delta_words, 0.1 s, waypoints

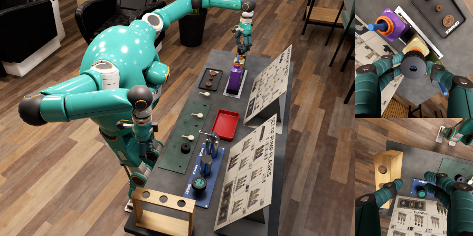R -106 774 658, 0 100 0, 5 0 100, 36, tips 0 -27 145, 12 26 147, -12 26 147. L 351 833 1442, 0 100 -4, -40 4 92, 34, tips 0 27 145, 12 -24 147, -12 -24 146. Base. Camera 1866, 0 69 73, 100 0 0

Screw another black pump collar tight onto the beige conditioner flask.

R right 1 open 1t500500500i500500500m500499500 L down 5 close 15t500481494i500516495m500515495 B500501500
